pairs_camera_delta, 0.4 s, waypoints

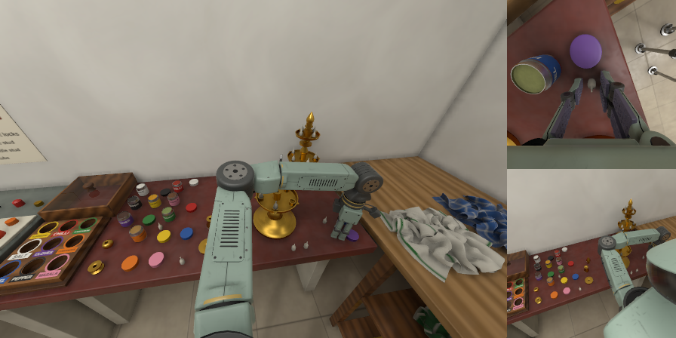R 312 225 621, 0 82 58, -35 54 -77, 29. Base. Camera 566, 0 -82 -58

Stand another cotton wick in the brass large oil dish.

position x=+0 y=+0 z=+0 rotation rx=+0.0 ry=+0.0 rz=-0.2 grip=-20 | base forward=+0 left=+0 turn_left=+0.0
